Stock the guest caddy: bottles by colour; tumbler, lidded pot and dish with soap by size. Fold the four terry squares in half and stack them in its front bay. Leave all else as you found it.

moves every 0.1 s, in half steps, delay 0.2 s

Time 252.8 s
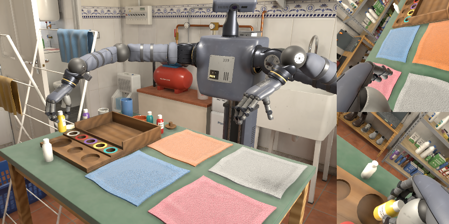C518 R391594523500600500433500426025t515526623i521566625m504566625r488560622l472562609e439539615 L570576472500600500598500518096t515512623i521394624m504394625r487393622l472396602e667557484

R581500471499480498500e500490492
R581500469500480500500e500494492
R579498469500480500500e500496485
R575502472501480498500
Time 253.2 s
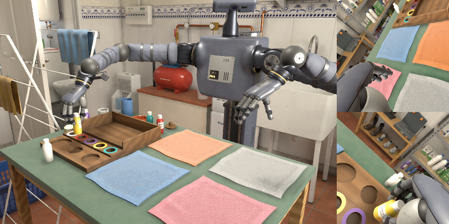C518 R411594516500600500448500415025t515526623i521566625m504566625r488560622l472562609e439538615 L569576472500600500598500518096t515512623i521394624m504394625r487393622l472396602e667557484

R570504476499482498500
R555510480500486500500
R536518487500490500500
R517522494
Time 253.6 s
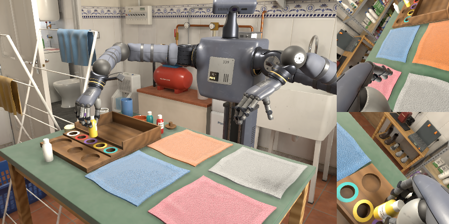C518 R428594509500600500461500408025t515526623i521566625m504566625r488560622l472562609e439538612 L570576472500600500598500518096t515512623i521394624m504394625r487393622l472396602e667557484

R506522498
R501518502
R501512502
hold
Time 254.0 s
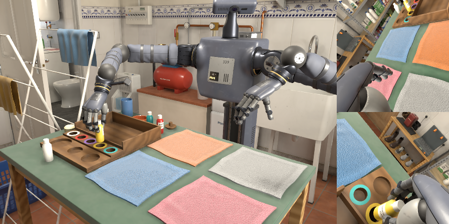C518 R433599507500600500465500406025t515526623i521566625m504566625r488560622l472562609e439540610 L570576472500600500598500518096t515512623i521394624m504394625r487393622l472396602e667557484

R500500500
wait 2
R500500500
R500502500
R498506499
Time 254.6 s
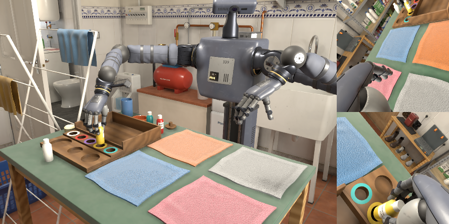C518 R433600507500600500465500406025t515526623i521566625m504566625r488560622l472562609e439541610 L570576472500600500598500518096t515512623i521394624m504394625r487393622l472396602e667557484

R498510499
R500514500
R500516500
R500516500
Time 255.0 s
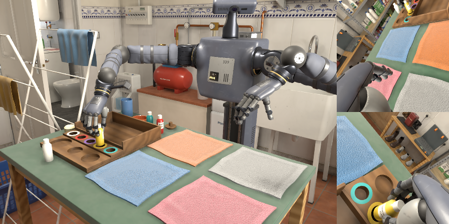C518 R432602507500600500465500406025t515526623i521566625m504566625r488560622l472562609e439541610 L570576472500600500598500518096t515512623i521394624m504394625r487393622l472396602e667557484

R500518500
R500518500
R500516500
R500512500
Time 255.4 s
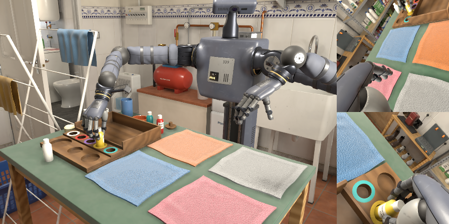C518 R432606507500600500465500406025t515526623i521566625m504566625r488560622l472562609e439543609 L570576472500600500598500518096t515512623i521394624m504394625r487393622l472396602e667557484

R500508500
hold
hold
hold
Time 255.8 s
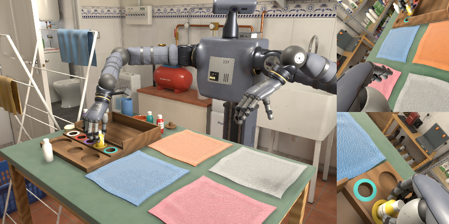C518 R432608507500600500465500406025t515526623i521566625m504566625r488560622l472562609e439544609 L570576472500600500598500518096t515512623i521394624m504394625r487393622l472396602e667557484

Rt500507499i500495499m500498499
Rt500501500i500500501m500499500
Rt500499500i500502500m500502500r500502500l500502500
Rt500498500i500503500m500503500r500503500l500503500
Rt500497500i500504499m500504500r500505500l500505500
Rt500492500i500508500m500509500r500510500l500510500
Rt500490500i500511500m500511500r500516500l500515500
